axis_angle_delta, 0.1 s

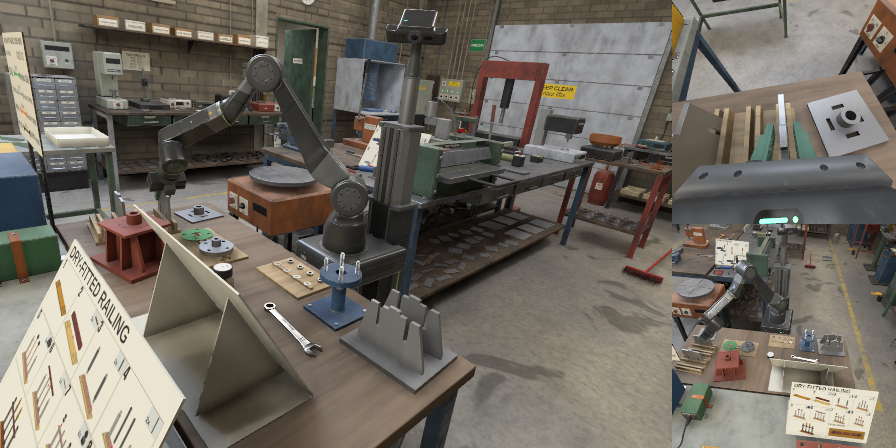R 481 -481 106, -5 -69 -72, -100 6 1, 25. Base. Camera 911 882 548, -63 -69 -35, -76 65 9

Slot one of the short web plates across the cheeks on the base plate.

position: 0.0 0.0 0.0; gripper: 0.0
